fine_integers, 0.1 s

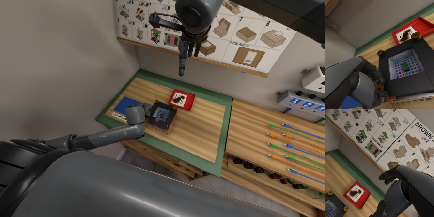R 502 48 454, 0 0 -100, 100 0 0, 96, tips 17 -13 122, 29 106 123, 6 107 125, -18 107 121. L 433 204 103, -1 -1 -100, -98 -21 1, 18, tips 19 -30 123, 25 -63 124, 6 -65 124, -13 -40 60. Base. Head 16 56. Camera 117 20 711, 54 15 -83, 28 -96 0
50163,4846,45361,22202,22220,14,9600,1684,-1271,12193,2906,10596,12350,560,10699,12461,-1797,10679,12108,43252,20355,10317,24403,-19652,-18,1757,1872,-2998,12298,2497,-6290,12377,560,-6520,12382,-1325,-4012,5958,0,0,0,2789,9769

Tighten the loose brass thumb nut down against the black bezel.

50308,4835,45335,22209,22219,-1,9600,1682,-1267,12195,2905,10594,12350,560,10697,12462,-1797,10676,12109,43421,20682,10302,18692,-25093,58,269,1806,-4351,11902,2509,-5914,12281,560,-5847,12146,-1324,-4112,5758,1,1,2,2798,9766
